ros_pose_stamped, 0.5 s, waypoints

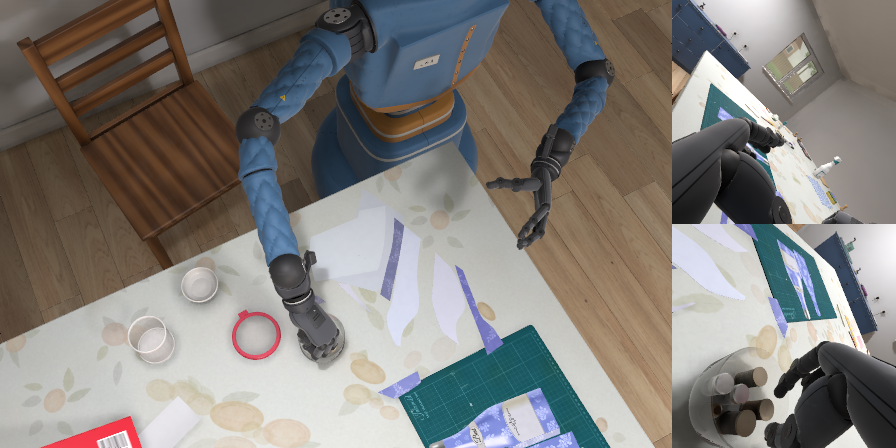R 669 -600 68, 9 -33 -94, 90 44 -7, 15, tips 17 24 123, 25 68 125, 6 44 75, -13 40 67. L 631 -123 203, -4 -100 0, -100 4 0, 96, tips 17 21 117, 30 -111 121, 6 -116 119, -19 -116 116. Camera 1107 -733 1640, -39 17 -91, 45 90 -2
right_pose: {position: {x: 0.6691, y: -0.6004, z: 0.0680}, orientation: {x: 0.516, y: 0.839, z: -0.120, w: 0.125}}
right_gripper: {position: 0.0152}
right_thumb: {thumb_x: 0.0168, thumb_y: 0.0245, thumb_z: 0.1233}
right_index: {index_x: 0.0255, index_y: 0.0685, index_z: 0.1251}
right_middle: {middle_x: 0.0056, middle_y: 0.0438, middle_z: 0.0748}
right_ring: {ring_x: -0.0131, ring_y: 0.0401, ring_z: 0.0669}
left_pose: {position: {x: 0.6315, y: -0.1234, z: 0.2032}, orientation: {x: 0.490, y: -0.510, z: 0.491, w: 0.509}}
left_gripper: {position: 0.0960}
left_thumb: {thumb_x: 0.0174, thumb_y: 0.0213, thumb_z: 0.1168}
left_index: {index_x: 0.0296, index_y: -0.1114, index_z: 0.1212}
left_middle: {middle_x: 0.0056, middle_y: -0.1158, middle_z: 0.1193}
left_ring: {ring_x: -0.0189, ring_y: -0.1157, ring_z: 0.1159}

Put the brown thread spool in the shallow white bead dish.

right_pose: {position: {x: 0.6694, y: -0.6011, z: 0.0561}, orientation: {x: 0.483, y: 0.859, z: -0.115, w: 0.127}}
right_gripper: {position: 0.0155}
right_thumb: {thumb_x: 0.0171, thumb_y: 0.0248, thumb_z: 0.1231}
right_index: {index_x: 0.0256, index_y: 0.0687, index_z: 0.1250}
right_middle: {middle_x: 0.0056, middle_y: 0.0443, middle_z: 0.0753}
right_ring: {ring_x: -0.0131, ring_y: 0.0401, ring_z: 0.0676}
left_pose: {position: {x: 0.6316, y: -0.1233, z: 0.2031}, orientation: {x: 0.490, y: -0.510, z: 0.491, w: 0.509}}
left_thumb: {thumb_x: 0.0169, thumb_y: 0.0224, thumb_z: 0.1162}
left_index: {index_x: 0.0303, index_y: -0.1151, index_z: 0.1181}
left_ring: {ring_x: -0.0185, ring_y: -0.1159, ring_z: 0.1159}
